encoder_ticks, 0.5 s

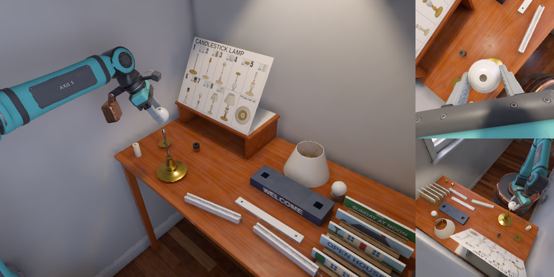R joints -7 -1 96 -21 71 -122, 705 2 276, 30 -30 -91, -72 -69 0, 53. Base. Camera 177 -690 816, 58 53 -61, 62 -78 -8
1969,2031,3137,1809,2857,657,53,0,0,2048

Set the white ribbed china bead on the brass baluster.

1971,2025,3166,1806,2836,664,43,0,0,2048
